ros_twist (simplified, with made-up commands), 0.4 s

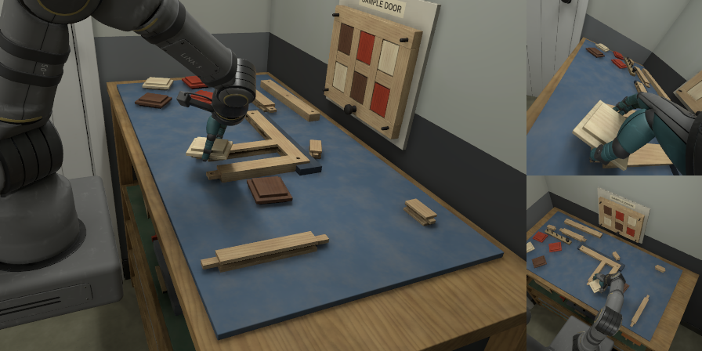R 389 145 77, -24 14 -96, 48 88 1, 68, tips 14 -1 104, 17 80 105, 4 80 105. Base. Camera 150 -642 482, 36 79 -49, 92 -39 6

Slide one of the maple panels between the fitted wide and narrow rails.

twist: {linear: {x: -0.102, y: 0.045, z: -0.063}, angular: {x: 0.00, y: 0.00, z: 0.84}}
gripper: {position: 0.053}
thumb: {thumb_x: -0.004, thumb_y: 0.000, thumb_z: 0.000}
index: {index_x: 0.000, index_y: 0.000, index_z: 0.000}
middle: {middle_x: 0.000, middle_y: 0.000, middle_z: 0.000}
cmd_vel: {linear: {x: 0.000, y: 0.000}, angular: {z: 0.000}}
